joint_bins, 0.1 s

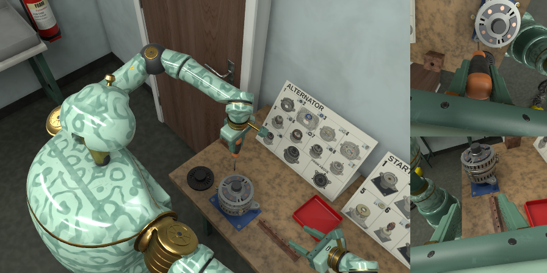R joints 60 74 -80 76 -58 95 -139, 395 -376 223, -2 88 -48, 100 2 -1, 60. L joints 111 1 -107 81 -98 93 -39, 437 -43 319, 0 2 -100, -100 -7 0, 29. Torso joints 462. Base. Camera -71 -521 1283, 38 47 -80, 76 -65 -3

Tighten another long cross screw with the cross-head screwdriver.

128 128 128 128 128 128 128 139 126 121 128 114 128 131 161 0 128 128 128 128
